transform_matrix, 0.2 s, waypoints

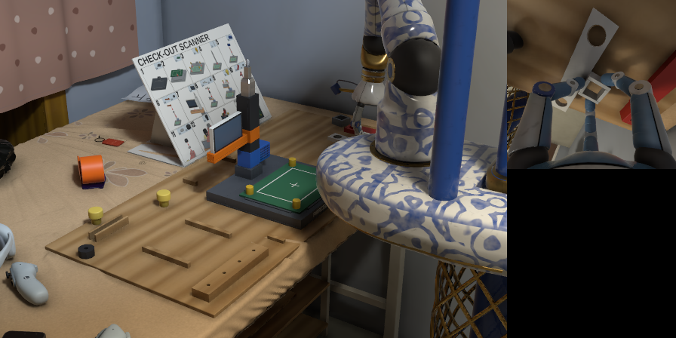R 321 -378 55, 3 12 -99, -18 -98 -13, 33, tips 0 -20 145, 24 11 146, -24 11 146. Base. Camera -429 1369 829, 48 -77 -42, -85 -53 -1
matrix: 0.983 -0.180 0.026 0.321 -0.182 -0.975 0.125 -0.378 0.003 -0.127 -0.992 0.055; gripper: 0.033; thumb: 0.000 -0.020 0.145; index: 0.024 0.011 0.146; middle: -0.024 0.011 0.146
base: 0.000 0.000 0.000

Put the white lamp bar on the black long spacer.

matrix: 0.999 -0.043 0.009 0.330 -0.043 -0.992 0.119 -0.358 0.004 -0.119 -0.993 0.103; gripper: 0.018; thumb: 0.000 -0.009 0.140; index: 0.003 0.002 0.136; middle: -0.003 0.003 0.137
